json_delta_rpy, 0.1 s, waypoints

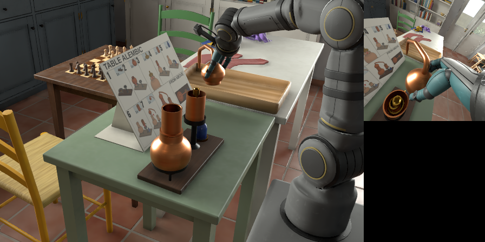R 419 -279 262, 39 -3 -92, -12 -99 -2, 63, tips 13 1 105, 20 76 105, 5 77 105. Base. Camera 86 676 645, 36 -80 -48, -90 -43 4

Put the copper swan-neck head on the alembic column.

{"arm": {"position": {"x": 34.4, "y": 59.4, "z": 25.0}, "rotation": {"roll": -0.4, "pitch": -0.9, "yaw": -16.0}, "grip": 0.60, "thumb": {"thumb_x": 2.0, "thumb_y": 30.0, "thumb_z": -3.0}, "index": {"index_x": -1.9, "index_y": -16.0, "index_z": -1.0}, "middle": {"middle_x": 0.3, "middle_y": -14.9, "middle_z": -2.0}}, "base": {"forward": 0.1, "left": 0.5, "turn_left": 0.0}}
